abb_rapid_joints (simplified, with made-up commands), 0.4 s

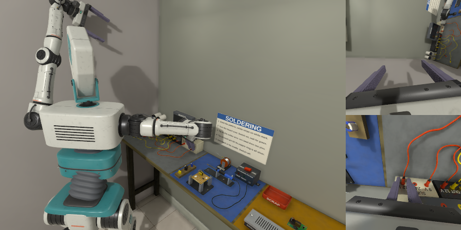R joints 88 93 -105 112 -123 62 -103, 421 -544 849, 35 -29 -89, 71 70 6, 24. L joints 157 -7 100 8 121 100 -90, 452 41 1616, 62 -64 -45, -51 10 -85, 128. Torso joints 347. Base. Camera -723 -426 1516, 94 2 -34, 4 -100 4
T_ROB_R: MoveAbsJ [87.7,92.8,-105.3,112.3,-123.1,61.8,-103.1], v10, fine, tool0;
T_ROB_R: g_MoveTo 23.6;
T_ROB_L: MoveAbsJ [157.4,-7.2,99.8,8.2,120.6,99.5,-90.4], v10, fine, tool0;
T_ROB_L: g_MoveTo 128.0;
Set_torso [346.8];
Set_base [0.0,0.0,0.0];

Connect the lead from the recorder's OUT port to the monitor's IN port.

T_ROB_R: MoveAbsJ [88.7,94.0,-103.5,114.8,-122.2,64.5,-102.8], v50, fine, tool0;
T_ROB_L: MoveAbsJ [157.5,-7.6,99.8,9.1,120.6,99.8,-90.8], v10, fine, tool0;
